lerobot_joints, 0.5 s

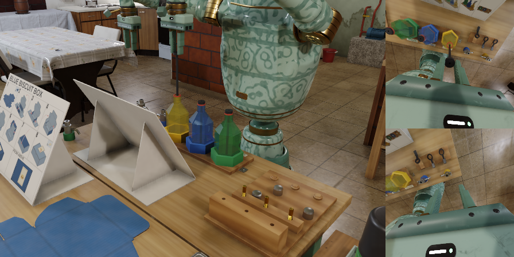R joints 121 80 -100 114 142 -124 76, 397 -409 308, 0 0 -100, 1 -100 0, 43. L joints 130 -4 -104 87 152 -93 117, 398 -86 344, 1 -1 -100, 13 -99 1, 23. Torso joints 317. Base. Camera 1096 867 590, -57 -71 -42, -78 63 1
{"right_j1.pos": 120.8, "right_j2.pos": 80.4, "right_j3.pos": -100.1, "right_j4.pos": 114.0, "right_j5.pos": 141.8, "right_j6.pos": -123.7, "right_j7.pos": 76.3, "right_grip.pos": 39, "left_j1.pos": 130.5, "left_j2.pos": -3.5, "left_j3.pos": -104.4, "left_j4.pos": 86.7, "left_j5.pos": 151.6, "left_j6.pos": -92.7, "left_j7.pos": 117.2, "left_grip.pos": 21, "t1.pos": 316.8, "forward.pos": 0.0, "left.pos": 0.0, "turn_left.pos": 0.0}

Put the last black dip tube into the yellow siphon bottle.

{"right_j1.pos": 120.8, "right_j2.pos": 80.3, "right_j3.pos": -100.1, "right_j4.pos": 114.0, "right_j5.pos": 141.8, "right_j6.pos": -123.7, "right_j7.pos": 76.3, "right_grip.pos": 39, "left_j1.pos": 129.8, "left_j2.pos": -3.5, "left_j3.pos": -104.8, "left_j4.pos": 87.3, "left_j5.pos": 150.5, "left_j6.pos": -91.7, "left_j7.pos": 117.3, "left_grip.pos": 0, "t1.pos": 316.8, "forward.pos": 0.1, "left.pos": 0.0, "turn_left.pos": 0.0}
